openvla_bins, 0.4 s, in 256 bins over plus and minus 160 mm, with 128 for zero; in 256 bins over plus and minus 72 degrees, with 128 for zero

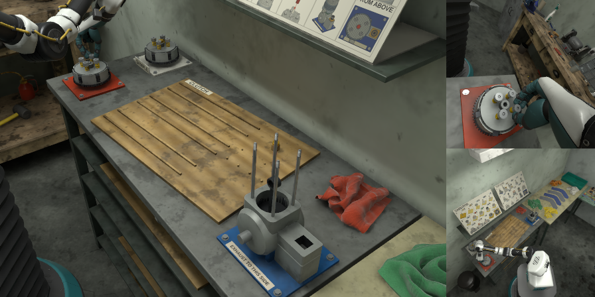R -430 -309 1477, 0 79 61, -99 -10 13, 13, tips 15 30 125, 24 58 126, 6 59 126, -10 40 66, -22 39 59. Base. Camera 759, 0 -79 -61

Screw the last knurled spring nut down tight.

128 129 128 128 188 174 0 130 141 124 127 122 125 128 124 125 128 128 125 129 128 126 128 128 128
